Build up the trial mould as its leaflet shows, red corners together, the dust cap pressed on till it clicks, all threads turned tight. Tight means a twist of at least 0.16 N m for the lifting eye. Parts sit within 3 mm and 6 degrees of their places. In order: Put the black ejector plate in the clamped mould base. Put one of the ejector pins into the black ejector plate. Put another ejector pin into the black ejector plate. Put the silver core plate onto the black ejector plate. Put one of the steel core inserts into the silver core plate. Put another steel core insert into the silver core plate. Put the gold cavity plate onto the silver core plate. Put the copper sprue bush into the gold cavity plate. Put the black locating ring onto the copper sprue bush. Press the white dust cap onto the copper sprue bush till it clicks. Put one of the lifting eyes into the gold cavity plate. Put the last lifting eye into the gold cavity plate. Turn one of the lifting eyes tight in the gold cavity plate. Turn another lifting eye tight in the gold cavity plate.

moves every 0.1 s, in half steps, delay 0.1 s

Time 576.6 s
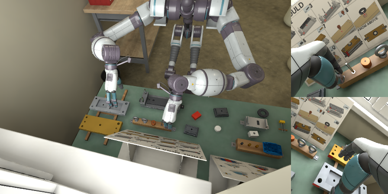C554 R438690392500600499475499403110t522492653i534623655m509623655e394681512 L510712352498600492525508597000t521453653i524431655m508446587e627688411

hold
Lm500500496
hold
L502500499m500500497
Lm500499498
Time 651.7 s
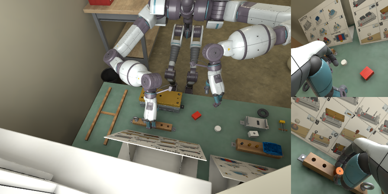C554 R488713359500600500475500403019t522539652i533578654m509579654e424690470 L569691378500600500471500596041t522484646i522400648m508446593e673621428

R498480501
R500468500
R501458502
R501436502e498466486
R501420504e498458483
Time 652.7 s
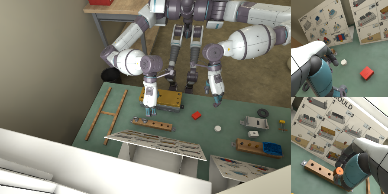C554 R491689367500600499474499403019t522539652i533578654m509579654e422680467 L569691378500600500471500596041t522484646i522400648m508446593e673621428

R530486599e483504520
R531492600503498500500e483506520
R531500597e477490520
R526506578e475474519
R519510555e481480514
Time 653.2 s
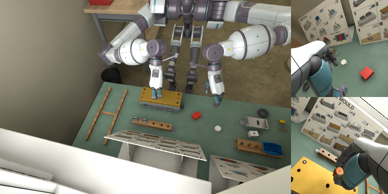C554 R499686391500600499475499403019t522539652i533578654m509579654e417680473 L569691378500600500471500596041t522484646i522400648m508446593e674621428

R509514529e491496508
R504514510e495502504
Re498500501
hold
hold
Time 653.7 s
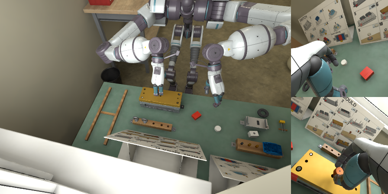C554 R501689397500600500475500403019t522539652i533578654m509579654e414678475 L569691378500600500471500596041t522484646i522400648m508446593e673621428

R500508500502500499500
R500514500503500497500
R499516498
R497510497
R497506500
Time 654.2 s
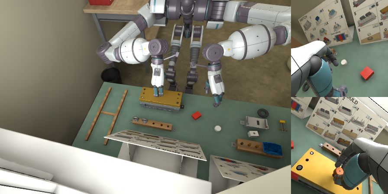C554 R501691397501600502475502403019t522539652i533578654m509579654e414679476 L569691378500600500471500596041t522484646i522400648m508446593e673621428

R498502504
R501500504
R503500503
R503500500
R503500497
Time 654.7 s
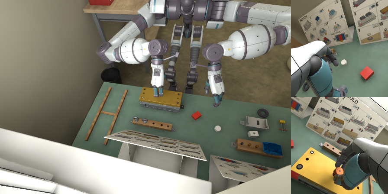C554 R501692397501600501475502403019t522539652i533578654m509579654e414680476 L569691378500600500471500596041t522484646i522400648m508446593e673621428

R502504499
R500506500
hold
R498504501
hold
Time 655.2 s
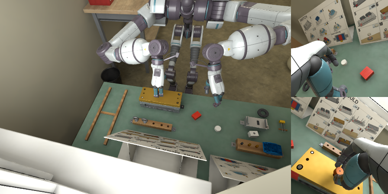C554 R501692397501600501475501403019t522539652i533578654m509579654e414680476 L569691378500600500471500596041t522484646i522400648m508446593e673621428

hold
R500512500
R500518500
R500522500
R500518500t500508498i500496499m499495499
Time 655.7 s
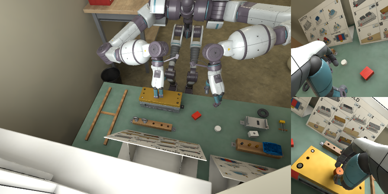C554 R501695397501600501475502403019t522539652i533578654m509579654e414681477 L569691378500600500471500596041t522484646i522400648m508446593e673621428

R500512503t500503500i500499500m500498500
Rt500499500i500501500m500501500
hold
R500500500t500499500i500501500
Rt500499500m500501500
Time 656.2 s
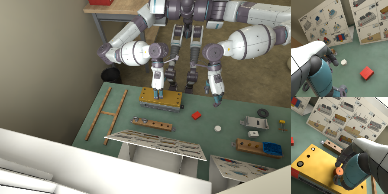C554 R501697397501600501475502403022t522537653i534580654m509580654e413683478 L569691378500600500471500596041t522484646i522400648m508446593e673621428

Rt500497500i500503500m500503500
Rt500497500i499504500m500504500
Rt500497500
Rt500497500i500501500m500502500
Ri501501500
Rt500498500m500501500
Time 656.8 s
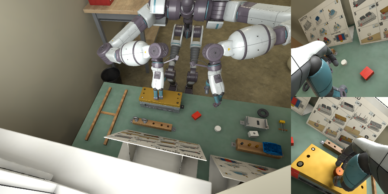C554 R501697397501600502475502403031t522533653i533584654m509584654e413683478 L569691378500600500471500596041t522484646i522400648m508446593e673621428

hold
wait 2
R500482500 L541506496500492500500
R497464500t500500501i500499500m500499500 L583512492500486500500e558520540
R483452499t500504500i500496500m500495500 L610518489500482500500e576526554
R463458500t500504500 L613516490498480501500e570528556
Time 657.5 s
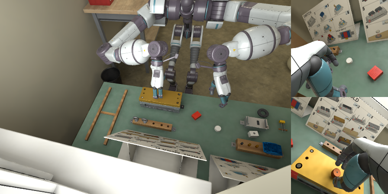C554 R500693397501600502475502403032t521531653i534584654m509585654e413681477 L579693377500600500465500594041t522484646i522400648m508446593e679623431

R426474498t500505500i500496500m500495500 L608518491499480498500e567532556
R401492496500500500500t500499500i500501500m499500500 L603516490499480498500e563528557
R387500495t500503499i500499499m500498499 L603516490499482498500e554526556
R388504496t500501500i500499500m500499500 L604516489499482498500e551530556
R390504495498500501500t500501500i499500500m501500500 L607516489499480498500e549532556
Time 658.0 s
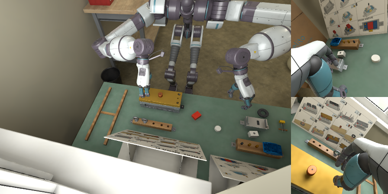C554 R479688396501600501475502403023t522536653i534581654m509579654e404677489 L607697375500600499450501587041t522484646i522400648m508446593e696631446

R391506497t500505499i499498500m500498499 L607518489502480499500e546530556
R390504495t501511497i499495499m500495498 L607516489500480497500e544528557
R388504496t501512497i500494499m499494498 L607516489499480498500e539526557
R388506496 L603520490499482498500
R388504496498502501500t499492503i501502501m500503502e473484563 L593522491499484498500
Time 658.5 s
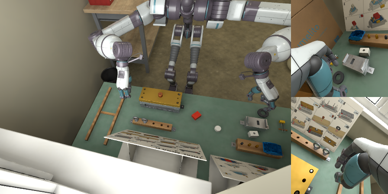C554 R451690396501600501475501403007t523547650i533575653m509574652e394674507 L634701372500600499436501576041t522484646i522400648m508446593e708638461

R390502495 L569528493499486498500
R395504495 L546538495499486498500
R432504498 L524550495499488498500
Rt500499500m500501500 L511556498500490497500
R499500498498500501500 L504542499
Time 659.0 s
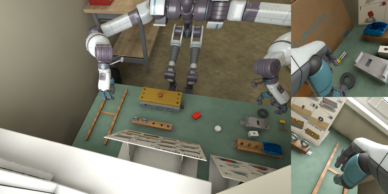C554 R427691395500600501475501403019t521538653i534578654m509578654e389671520 L648711370501600498427502568041t522484646i522400648m508446593e712644468

L502522499500498500500
L500506500
R501500502 L498500501
hold
hold
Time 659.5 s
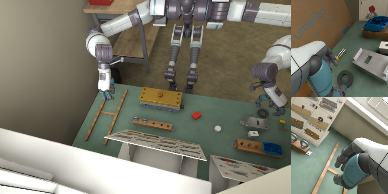C554 R428690395500600500475500403020t521538653i534578654m509578654e389671520 L648715370501600499426502567041t522484646i522400648m508446593e712645466

L500510503
L500518506
L500526506
L500528503t501498497i501502497e499500496
L500528500t500497500i500502500m500500499e498496494
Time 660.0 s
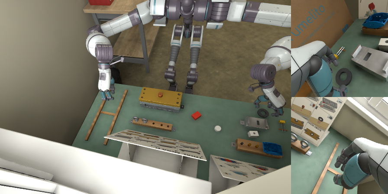C554 R428690395500600500475500403020t521538653i534578654m509578654e389671520 L648719371501600499426502567041t522484646i522400648m508446593e712645466

L500524500t500494499i500505499m500500497
L500518500t501498495i501502495m501500500
L500516500t500498499i500502499m501500500
L502520499t501495500i501505500m500500498
L500522500t501488498i501512498m500501496
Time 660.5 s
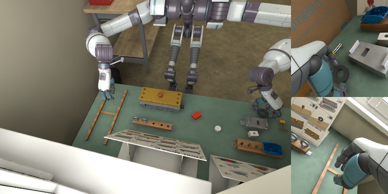C554 R428690395500600500475500403020t521538653i534578654m509578654e389671520 L648724371501600499426502567034t522479642i523404645m509446592e711645465

L501526502i502512496m500500496
L504526499t502487497i502512496m500500496
Lm500500496
Lt503487498i502511497m500500496
Lm500500496
